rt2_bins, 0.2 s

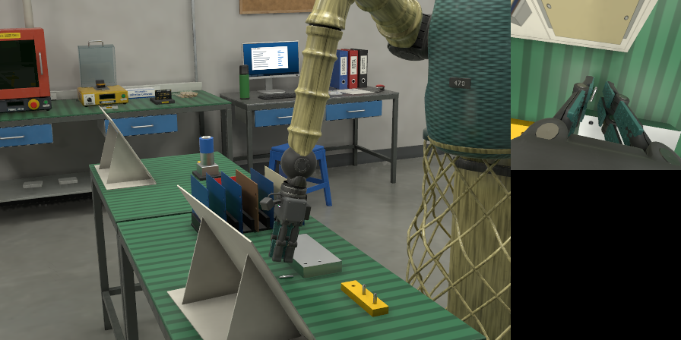R 726 -196 871, 20 -9 -98, -54 -84 -3, 19. Base. Camera 1854 771 1468, -71 -66 -25, -68 74 -2

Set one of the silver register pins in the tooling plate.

0 134 125 116 132 141 117 205 128 128 128
